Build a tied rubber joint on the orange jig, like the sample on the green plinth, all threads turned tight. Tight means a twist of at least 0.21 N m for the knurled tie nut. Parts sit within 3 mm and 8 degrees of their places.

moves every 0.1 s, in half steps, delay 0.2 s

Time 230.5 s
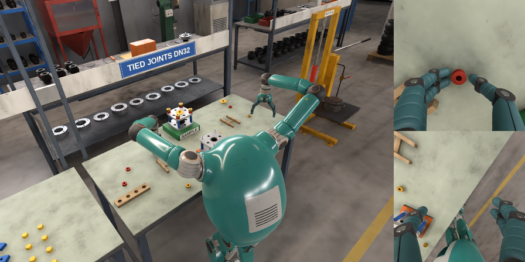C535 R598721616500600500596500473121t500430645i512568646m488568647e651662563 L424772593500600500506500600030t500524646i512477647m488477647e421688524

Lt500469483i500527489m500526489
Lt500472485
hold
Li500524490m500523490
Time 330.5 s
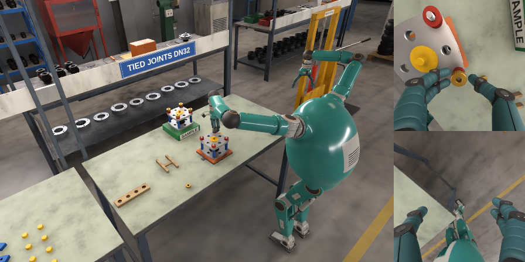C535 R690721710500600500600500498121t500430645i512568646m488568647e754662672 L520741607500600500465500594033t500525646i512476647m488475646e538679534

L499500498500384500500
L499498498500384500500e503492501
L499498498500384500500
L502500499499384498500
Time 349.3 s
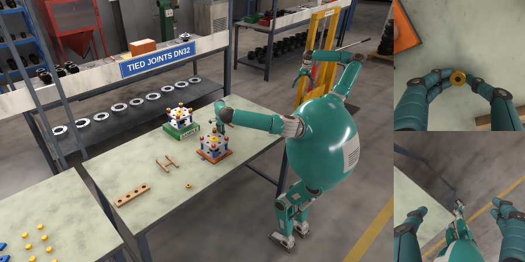C535 R690722710500600500600500498121t500430645i512568646m488568647e754663672 L531773637500600499472501596020t500518643i512480645m488481645e537693566

Lt500472485
hold
hold
L499472498500496500500
L497442490500488500500
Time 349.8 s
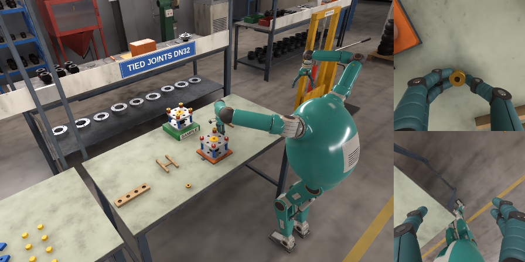C535 R690721710500600500600500498121t500430645i512568646m488568647e754663672 L531773637500600500472500596018t500517643i512481645m488482645e537693566

L492416473500466500500
L486406450500442500500e501446444
L482398439500428500500
L480400435500422500500
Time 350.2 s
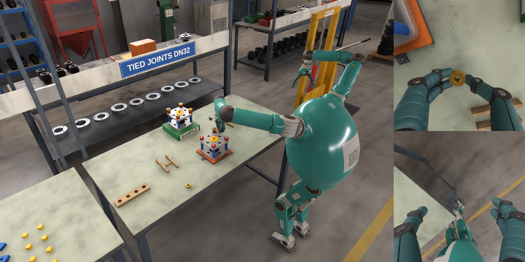C535 R690721710500600500600500498121t500430645i512568646m488568647e754663672 L530762635500600500461500592018t500517643i512481646m488482645e537688562

L481408433499418498500
L479418429499414498500
L478442428499412498500
L478466428499412498500
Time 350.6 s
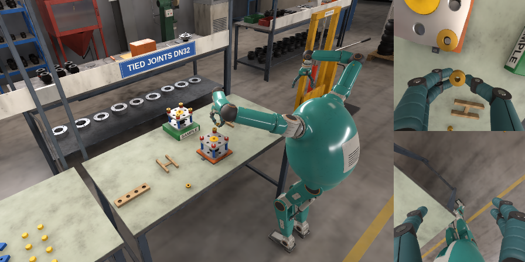C535 R690721710500600500600500498121t500430645i512568646m488568647e754663672 L526741621500600500417499556018t500517643i512481646m488482645e538677547

L481488428499412498500e513492438
L481500428500412500500
L480506427497412499500
L478510428497412499500
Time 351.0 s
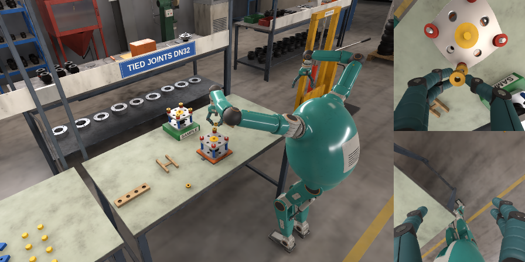C535 R690721710500600500600500498121t500430645i512568646m488568647e754663672 L522732605500600501400500494018t500517643i512481646m488482645e540674532

L478510428499412498500
L480510427500412500500
L480510427500414500500
L479508429500414500500
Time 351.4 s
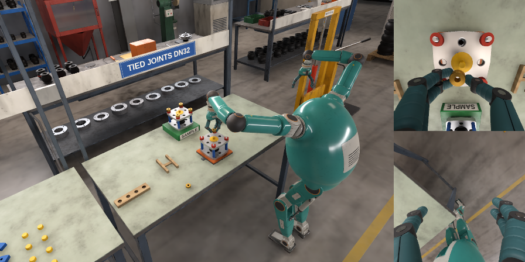C535 R690721710500600500600500498121t500430645i512568646m488568647e754663672 L517734589500600500425500434018t500517643i512481646m488482645e544676519

L482508435500420500500
L484508442500428500500
L488506458499448498500
L492502473499468498500i500527488
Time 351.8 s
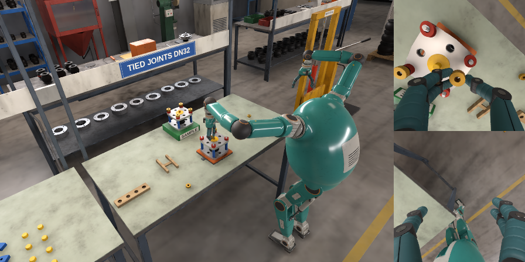C535 R690721710500600500600500498121t500430645i512568646m488568647e754663672 L513736574500600500478500402018t500517643i512481646m488482645e549678508

L495500487498482501500
L499500494
L501500497500498500500
hold
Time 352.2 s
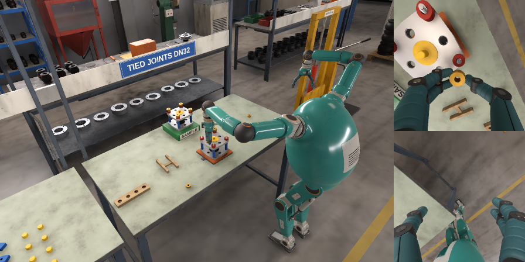C535 R690721710500600500600500498121t500430645i512568646m488568647e754663672 L511737567500600500507500400018t500517643i512481646m488482645e551679504

hold
hold
hold
L514504501
L529508502
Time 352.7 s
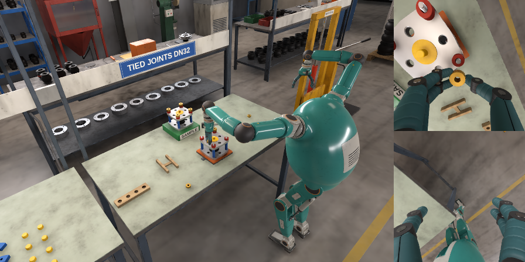C535 R690721710500600500600500498121t500430645i512568646m488568647e754663672 L511737567500600500508500400018t500517643i512481646m488482645e551679504

L530512501
L523514501502498499500
L514516501
L504514500500500500500
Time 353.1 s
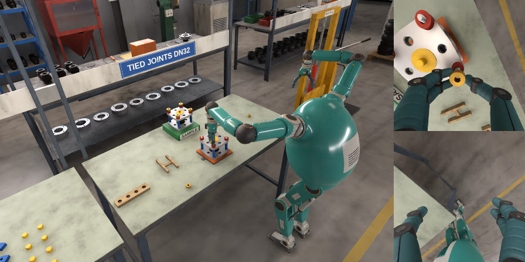C535 R690721710500600500600500498121t500430645i512568646m488568647e754663672 L516739567500600500508500400018t500517643i512481646m488482645e552679502

L500508500t500473486
hold
hold
L499506498500548500500
L499506498498596501500
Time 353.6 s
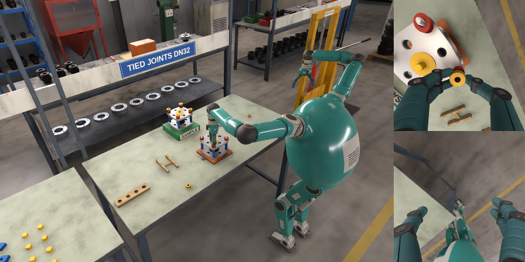C535 R690721710500600500600500498121t500430645i512568646m488568647e754663672 L517741568500600501509501400018t500517643i512481645m488482645e553680501

L499506498498614501500
L499506498497618499500
L499506498497618499500
L499506498498618501500
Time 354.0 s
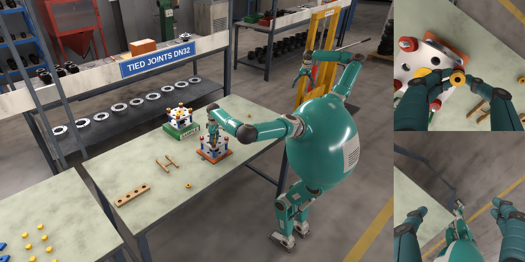C535 R690722710500600500600500498121t500430645i512568646m488568647e754663672 L517741568500600501455501410018t500517643i512481645m488482645e553679501

L499506498498618501500
L501506497498618501500
L501506497498618501500
L501506497498618501500
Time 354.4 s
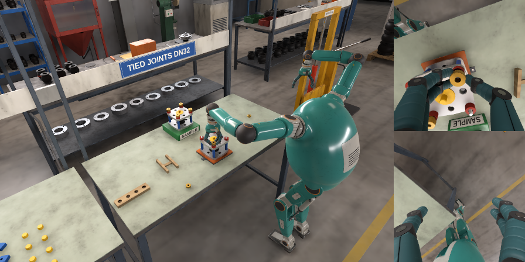C535 R690722710500600500600500498121t500430645i512568646m488568647e754663672 L517741568500600501403501476018t500517643i512481645m488482645e552679502

L500506496498618501500
L500506496499618503500e498506497
L498506497499618503500
L498506497500620500500m500522491
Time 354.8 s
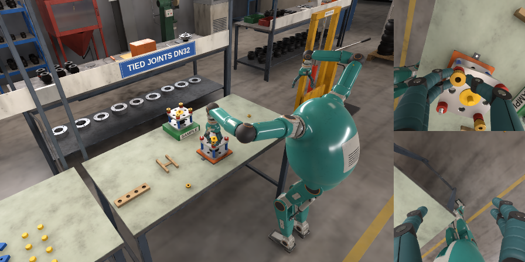C535 R690722710500600500600500498121t500430645i512568646m488568647e754663672 L517741568501600500419500558018t500518644i512482645m488483645e552679503

L500506496500618500500
L498506497498618501500
L498506497498618501500
L498506497500618500500i500524489m500521492
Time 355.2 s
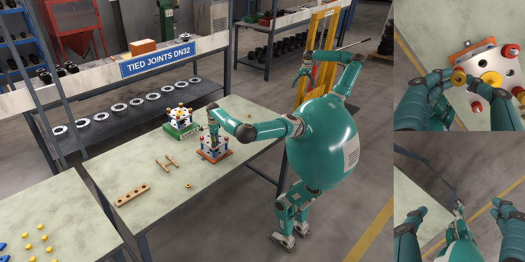C535 R690722710500600500600500498121t500430645i512568646m488568647e754663672 L517741569500600500491500600018t500518644i512482645m488483645e552680502

L498506497500618500500
L498506497501618502500
L498506497501618502500
L498506497498616501500t500473486
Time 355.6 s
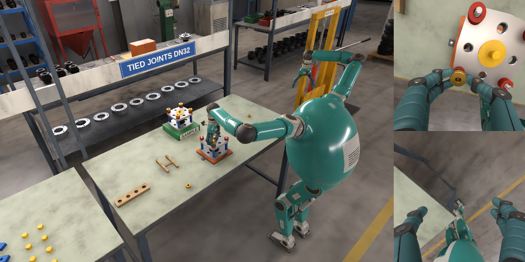C535 R690722710500600500600500498121t500430645i512568646m488568647e754663672 L518741568500600500570500572018t500518644i512482645m488483645e552679502

L499506498498616501500e496506500
L499506498500618500500
L499506498500620500500
L498506497498610501500t500473487m500520492
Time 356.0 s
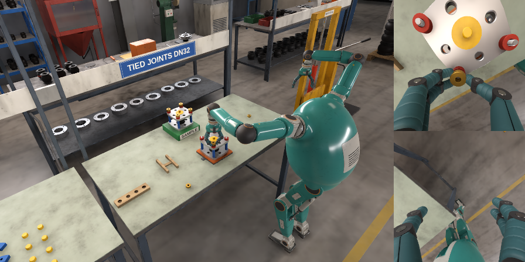C535 R690721710500600500600500498121t500430645i512568646m488568647e754663672 L518741568500600500600500495018t500518644i512482645m488483645e552680502

L499506498500570500500
L499506498499528498500
hold
hold
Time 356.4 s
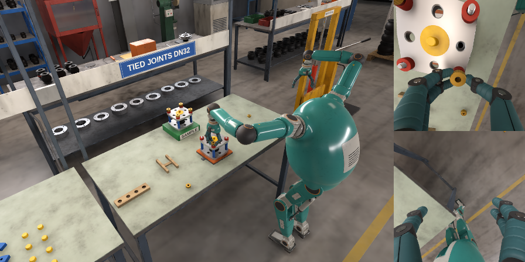C535 R690721710500600500600500498121t500430645i512568646m488568647e754663672 L518741568500600501571501430018t500518644i512482645m488483645e553680501

L499506498500502500500t500480491i500518493m500515495
L499506498500496500500t500493497i500506498m500505498
L500504500500456500500t500501500i500499500m500499500
L500502500499410498500t500502500i500498500m500498500
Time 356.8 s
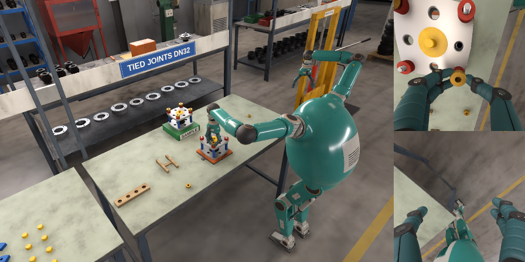C535 R690722710500600500600500498121t500430645i512568646m488568647e754663672 L518741568500600500569500428018t500518644i512482645m488483645e553680501

L500502500499388498500t500503500i500497500m500497500
L498498501502384499500m500498500
L498498501502384499500
L499498503500384500500i500501500
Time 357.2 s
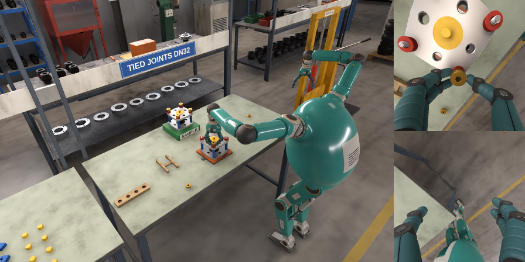C535 R690721710500600500600500498121t500430645i512568646m488568647e754663672 L518741568500600500596500473024t500521644i512479646m488481645e552680502

L499500503500384500500t500499500i500501500
L499500503500384500500
L498502501502384499500
L497500499502386499500t500498499
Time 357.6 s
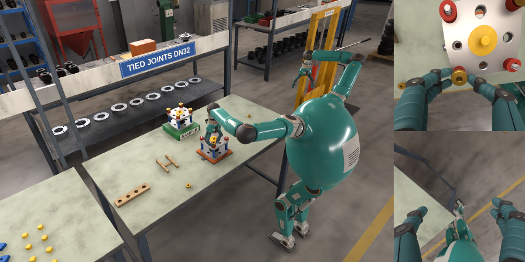C535 R690721710500600500600500498121t500430645i512568646m488568647e754663672 L518741568499600500583500556027t500523644i512479645m488479645e552679502

L497500499499384498500
L497500499499384498500e496504500
L497502499500384500500
L497500499500384500500
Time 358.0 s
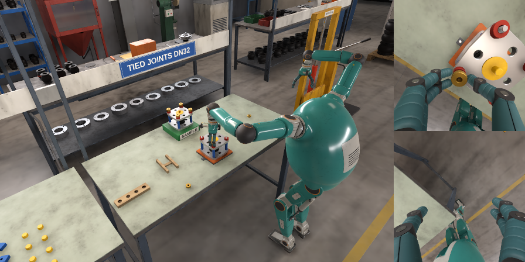C535 R690721710500600500600500498121t500430645i512568646m488568647e754663672 L517741568500600500512500599026t500522644i512479645m488479645e552679502

L499502498502386499500
L500500500502386499500
L500500500500384500500t500499500
L499500498499384498500m500501500
